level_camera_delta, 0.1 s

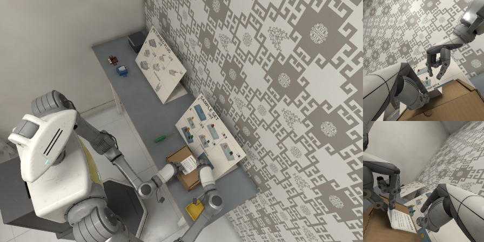R 195 1249 402, -14 74 66, -15 -67 73, 5, tips 16 35 134, 17 66 136, 6 47 80, -11 44 72. L 111 1277 391, 63 65 43, -43 75 -50, 0, tips 17 -40 134, 19 -51 134, 7 -48 68, -11 -47 60. Base. Camera 1386, 7 88 47, 100 -8 0

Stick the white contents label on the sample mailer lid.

R491513515501500500501t501500500i500500500m500500500r500500500 L500504501499500501501t497489496i501508497m500500500r500501500 B500500500
